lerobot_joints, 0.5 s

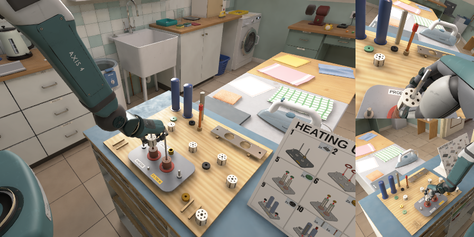R joints -3 22 142 -25 31, 492 51 114, 12 32 -94, 93 -37 -1, 25, tips 14 25 124, 24 65 126, 6 66 125. Torso joints 709. Base. Camera 204 -392 592, 55 58 -60, 72 -69 -2
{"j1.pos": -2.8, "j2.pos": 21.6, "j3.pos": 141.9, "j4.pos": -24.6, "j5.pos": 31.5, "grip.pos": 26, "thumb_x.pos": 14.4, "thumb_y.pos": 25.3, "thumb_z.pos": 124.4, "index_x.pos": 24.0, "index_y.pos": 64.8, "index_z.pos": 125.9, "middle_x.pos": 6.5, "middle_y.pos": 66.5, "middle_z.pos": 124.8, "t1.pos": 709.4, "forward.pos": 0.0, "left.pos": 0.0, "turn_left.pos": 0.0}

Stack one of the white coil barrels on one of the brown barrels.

{"j1.pos": -2.8, "j2.pos": 26.4, "j3.pos": 141.4, "j4.pos": -29.1, "j5.pos": 31.5, "grip.pos": 32, "thumb_x.pos": 14.5, "thumb_y.pos": 21.8, "thumb_z.pos": 124.7, "index_x.pos": 24.3, "index_y.pos": 68.3, "index_z.pos": 126.5, "middle_x.pos": 6.5, "middle_y.pos": 69.9, "middle_z.pos": 125.2, "t1.pos": 709.4, "forward.pos": 0.0, "left.pos": 0.0, "turn_left.pos": 0.0}
